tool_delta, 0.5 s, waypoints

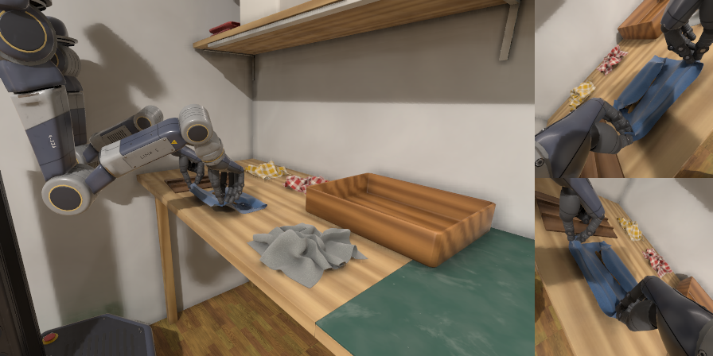R -119 260 729, 0 100 0, 42 0 91, 0, tips 15 42 124, 21 51 126, 4 49 125, -12 47 122, -28 49 109. L -239 266 891, 0 100 0, -93 0 -37, 0, tips 15 -37 126, 23 -51 125, 8 -49 126, -10 -43 56, -22 -42 51. Base. Camera 1070, 0 27 96, 100 -1 0

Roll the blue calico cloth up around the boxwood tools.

R485522474505500507500t502517493i498488495m500496498r500500500l500501500 L493477480494500500501t502476491i498509497m497511494r500500500l500500500
